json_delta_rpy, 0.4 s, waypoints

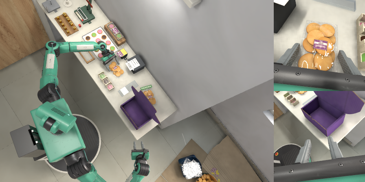R 471 -282 242, 32 70 -64, 91 -42 -1, 40. L 601 378 16, 21 -74 -63, -96 -28 0, 92. Base. Camera 222 -253 1762, 25 19 -95, 89 -43 15

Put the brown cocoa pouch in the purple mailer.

{"right": {"position": {"x": 0.1, "y": -0.1, "z": -0.1}}, "left": {"position": {"x": -0.1, "y": 0.1, "z": 1.7}, "rotation": {"roll": 0.0, "pitch": 0.1, "yaw": 0.0}, "grip": 0.46}, "base": {"forward": -0.1, "left": -0.1, "turn_left": 0.0}}
